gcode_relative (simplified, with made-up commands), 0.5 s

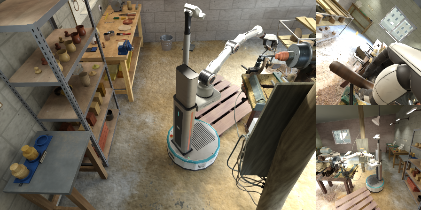R 972 31 269, 25 -22 -94, 86 -39 32, 26, tips 21 38 177, 30 86 178, 6 85 178, -17 81 172, -39 83 155. Base. Camera -965 -942 1387, 33 61 -72, 85 -53 -5

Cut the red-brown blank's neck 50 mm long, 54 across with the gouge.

G91 G1 X0.1 Y0.8 Z-1.2 A0.0 B0.0 C0.0 S10.9
